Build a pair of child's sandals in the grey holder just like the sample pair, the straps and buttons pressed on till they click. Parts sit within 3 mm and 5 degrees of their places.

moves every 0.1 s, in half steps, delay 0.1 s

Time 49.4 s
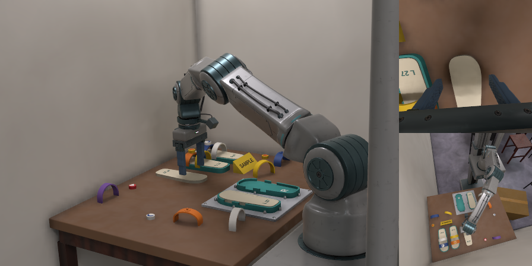C515 R486655712500600500444501417082e511571631

R500500500500500500500
R499500498
R499510498
R500520498500498500500
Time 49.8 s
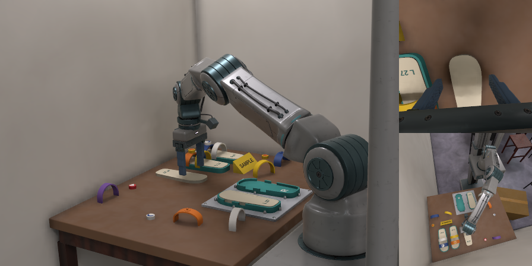C515 R486655712500600500445500417082e511571631

R500528498
R500526500
R500520500
R498512500
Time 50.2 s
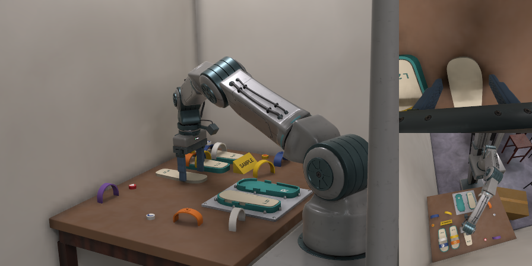C515 R486660712500600500445500416082e511573632

R498506500
hold
hold
hold
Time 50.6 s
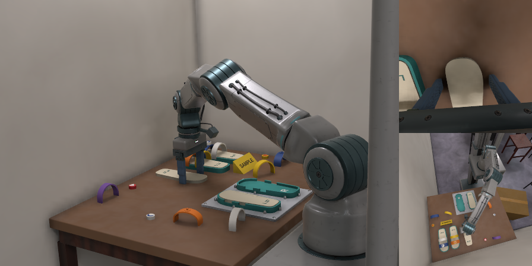C515 R486661712500600500445500416082e510574632

R500500500500500500460
R500500500500500500460
R500500500500500500460
R500500500500500500490
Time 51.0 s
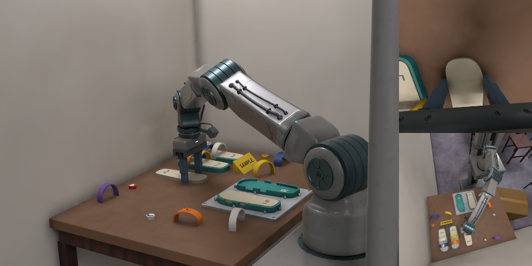C515 R486661712500600500445500416060e510574632

R500500500500500500490
R500500500500500500490
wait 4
R502476499500502500500
R505450497500508500500
R510434492500518500500e497460481
R515438489500530500500
R518452488500538500500
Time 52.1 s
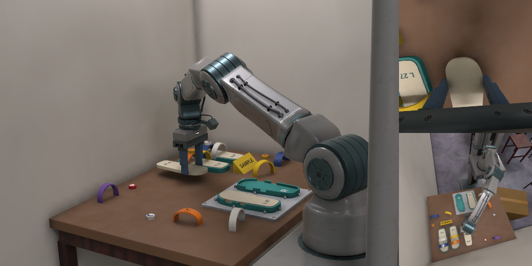C515 R487653711500600500440500420060e511570630

R520466487500540500500
R519478489500538500500
R519484489500538500500
R519488489500538500500
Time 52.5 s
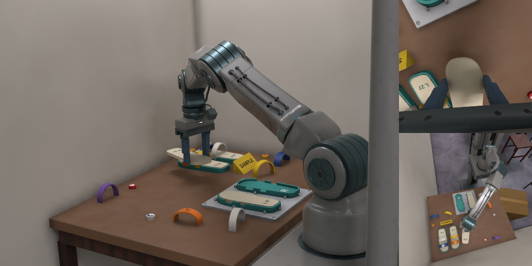C515 R490646709500600500421500439060e510562626

R518492486498538500500
R518494486498538500500
R520496487500540500500
R520498487500540500500
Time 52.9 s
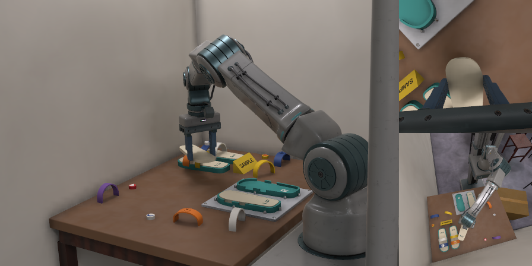C515 R494644706500600500407500462060e510559624

R519498489500538500500
R519500489500538500500
R519500489500538500500
R518500486500538500500e489494485
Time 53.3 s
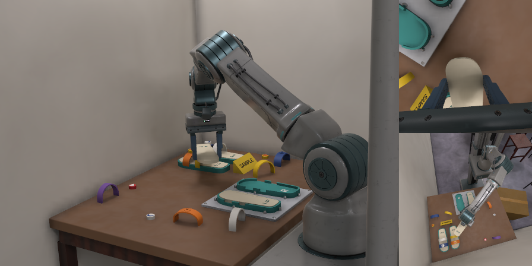C515 R498644704500600500401500489060e509556621

R518500486500538500500
R518500486500540500500
R521500489500538500500
R519500489500538500500
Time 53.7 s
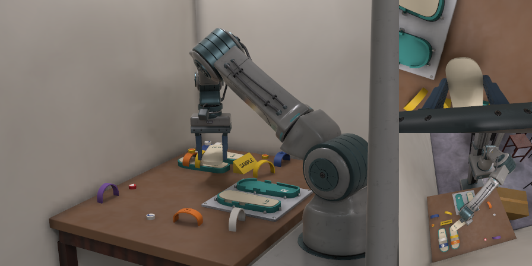C515 R502644701500600500402500517060e507555619

R519500489500538500500
R520500487500538500500
R520502487500538500500
R518500486500540500500
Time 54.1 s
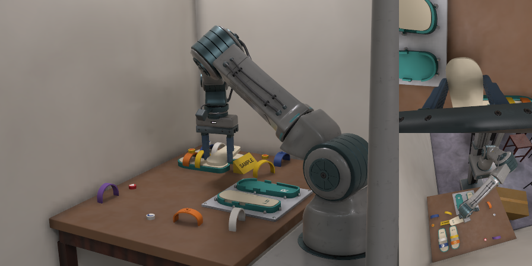C515 R506644698500600500410500543060e507553617

R518500486500540500500
R519500489500538500500
R519502489500538500500e490502491
R518502488500538500500
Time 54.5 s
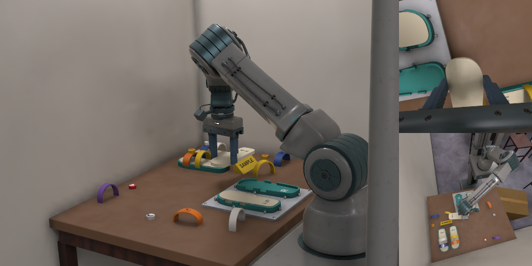C515 R510644696500600500425500567060e506552615

R518502486500538500500
R520500487500538500500
R520502487500538500500
R518502488498540500500
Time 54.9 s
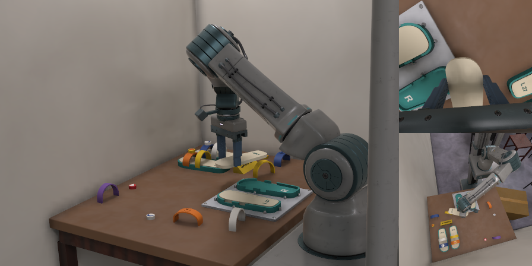C515 R514644693500600500446500584060e504552613

R519502489498540500500
R519502489500538500500
R520502487500538500500
R520504487500538500500
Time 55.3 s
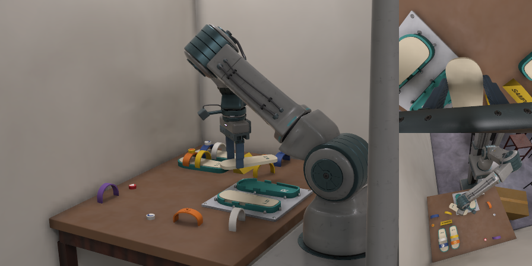C515 R518645691500600500472500596060e503551612

R518504488500538500500e487506493
R518504488500538500500
R518504486500540500500
R522506487500540500500
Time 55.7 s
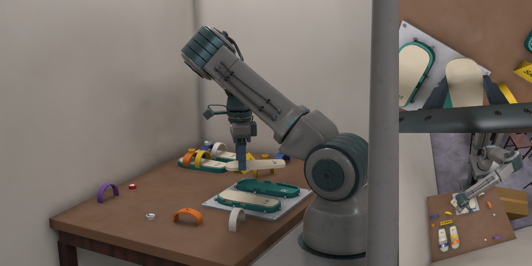C515 R521645688500600500499500600060e501552610

R520506487500538500500
R518508488500538500500
R518508488500538500500
R519512489500538500500
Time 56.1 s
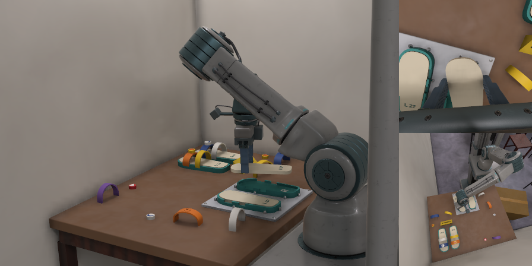C515 R526647686500600500527500596060e500553609

R520514487500536500500
R515522489500530500500e489518503
R510528492500522500500
R505522497
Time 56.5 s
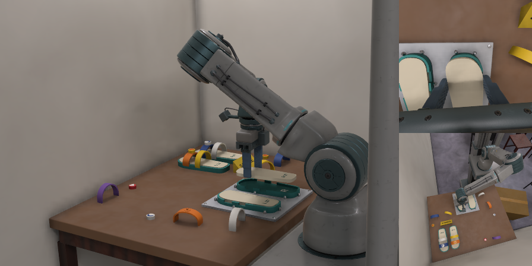C515 R529650683499600500550500587060e499554609

hold
R502500500500500500500
R500500500
hold
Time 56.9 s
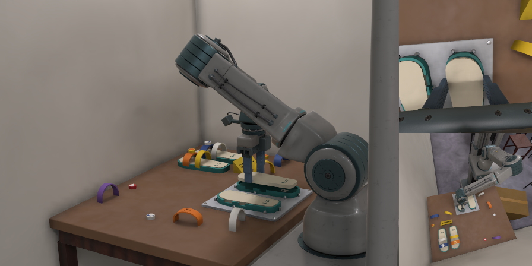C515 R530653683499600500554500584060e498556610

R502508500
R502516500
R502518500
R500510500
R500508500
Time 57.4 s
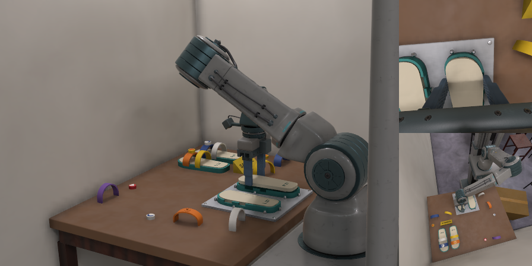C515 R530655683500600500554500584060e498557611

R500508500
R500510500
R500508500
hold
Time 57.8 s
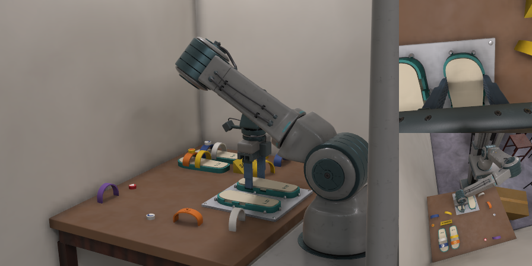C515 R530657683499600500554500584060e498558612

hold
hold
R500500500500500500513
hold
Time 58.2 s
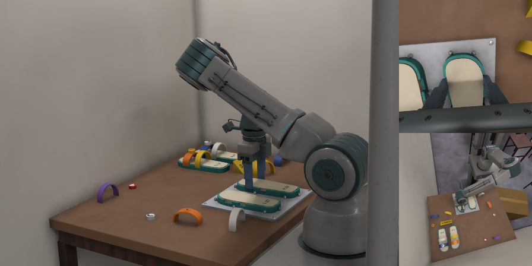C515 R530657683500600500554500584061e498559612

hold
R500500500
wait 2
R500490500
R500474500
R500454500
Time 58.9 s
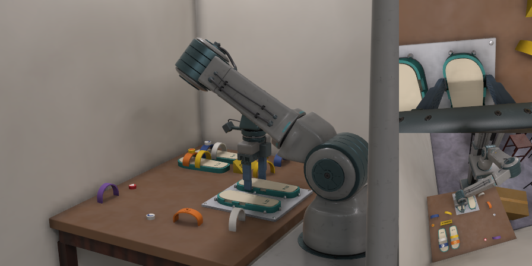C515 R530657683500600500554501584073e498558612

R500436500
R500434500
R500442500e503478480
R500462500
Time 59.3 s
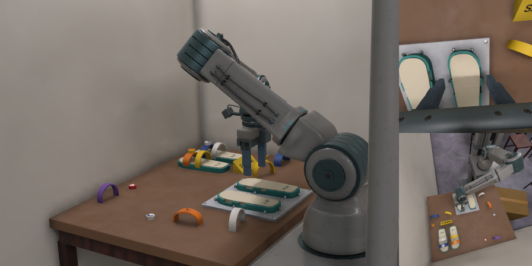C515 R530646683500600500554500584073e500552608

hold
hold
hold
R500500500
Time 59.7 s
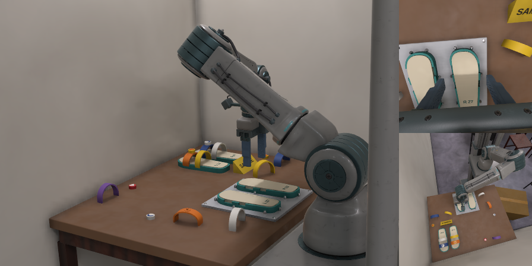C515 R530641683500600500554500584073e500551607

B496500500
B484500500
B468500501
B454500505
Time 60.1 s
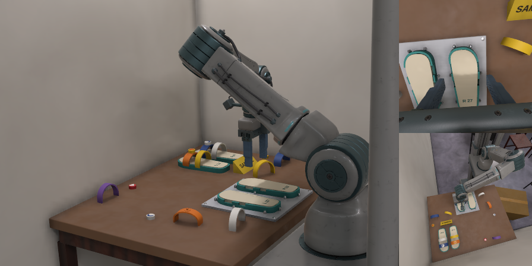C515 R533641682500600499555500584073e502551606

B446499510
B444498509
B450498508
B463498505
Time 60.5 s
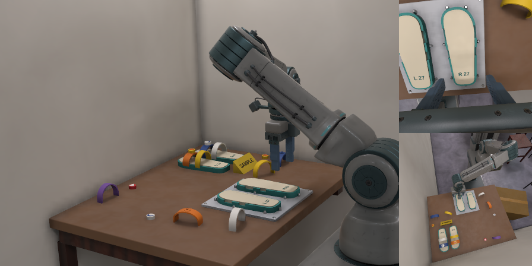C515 R550641671500600500555501583073e519551595

B480498504
hold
hold
hold
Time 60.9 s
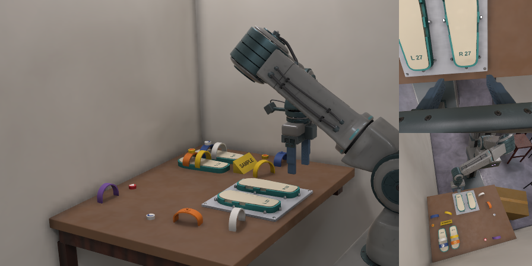C515 R557641664500600500554501584073e527551588

hold
hold
hold
hold
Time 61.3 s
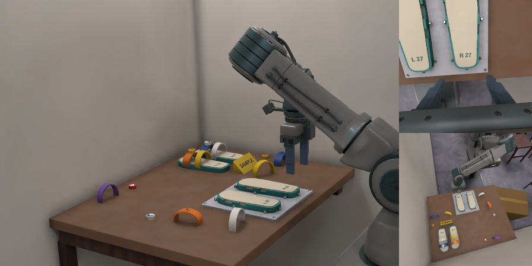C515 R557641664500600500554500584073e527551588

hold
hold
R500500502 B500500500
R497500512505504505500
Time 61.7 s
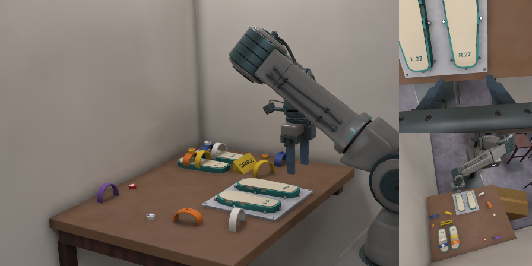C515 R557641665500600500554500584073e527551589

R492500525510508511500
R488498540514514518500
R483498549517516523513
R482498555520518526500
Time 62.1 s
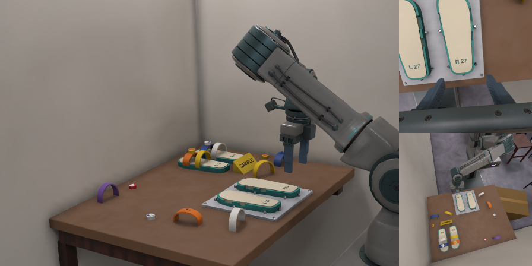C515 R556641669493600505559500581073e529550590

R481498557523518524500
R481498557523520524500
R483500558523520524500
R483500558523518522500e512502516
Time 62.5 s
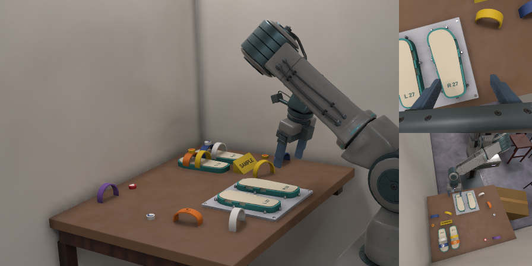C515 R552640681478595522569500573086e534548594

R483500558524518521500e509506515
R483502558526518521500e509508515
R486506556526518521500
R486510556526518519500
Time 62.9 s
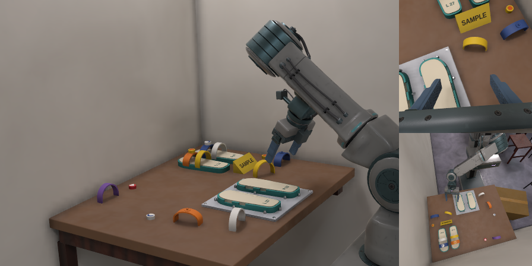C515 R548641693468586540578500563086e537549598

R486516554527518517500
R491524543521516514500
R494530530516512510500
R496522515
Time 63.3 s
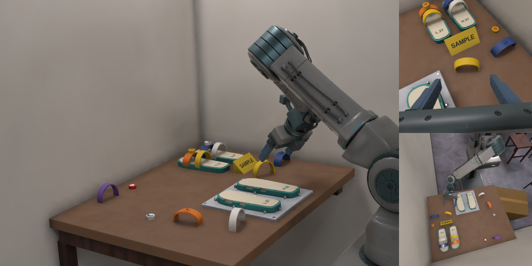C515 R546644703464573558585500553086e537553602

hold
hold
hold
R490514514
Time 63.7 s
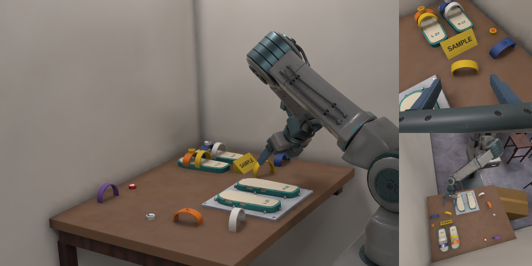C515 R545647705464570561586500551086e537556603

R483530527
R476540535500498500500
R476540535e494548525
R479536532
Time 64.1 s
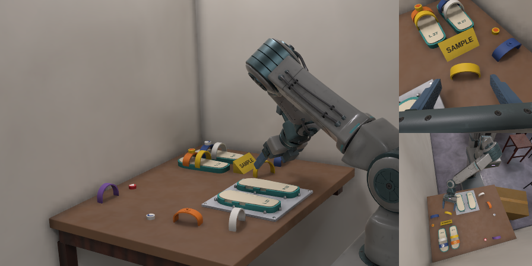C515 R542652710464570561586500551086e536561606

R483532527
R489522520502500500500
R493514513
R496508507
